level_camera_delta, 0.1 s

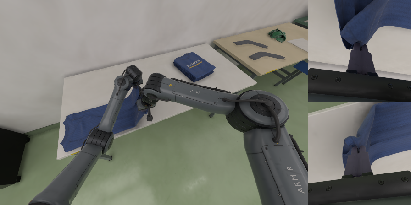R -67 555 308, -26 95 19, -91 -18 -37, 3. L -138 555 497, -16 90 40, -93 0 -38, 3. Base. Head 6 57. Camera 1517, 0 84 54, 100 0 0

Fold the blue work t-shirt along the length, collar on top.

R500500500500500500497 L500500500500500500498 B500500500 E499500
